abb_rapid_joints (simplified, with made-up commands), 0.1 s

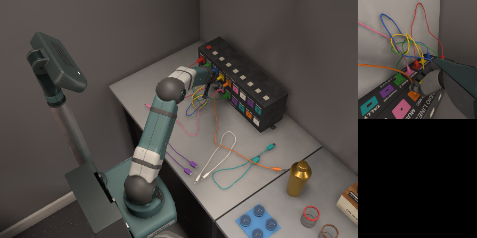R joints -33 47 83 10 -79, 665 360 142, 68 -26 -68, -1 93 -36, 0, tips 19 40 124, 17 55 126, 6 45 63. Torso joints 697. Base. Camera -116 -640 1497, 29 55 -78, 84 -54 -6
MoveAbsJ [-33.1,47.2,82.6,10.0,-79.1], v10, fine, tool0;
g_MoveTo 0.0;
Set_thumb [19.1,39.6,124.1];
Set_index [17.4,55.1,126.3];
Set_middle [6.4,44.9,62.5];
Set_torso [696.7];
Set_base [0.0,0.0,0.0];

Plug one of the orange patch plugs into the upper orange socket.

MoveAbsJ [-32.4,48.3,81.1,10.0,-79.6], v60, fine, tool0;
Set_thumb [16.5,54.9,118.4];
Set_index [19.3,37.3,119.0];
Set_middle [6.4,44.9,62.9];
Set_base [0.2,0.0,0.0];
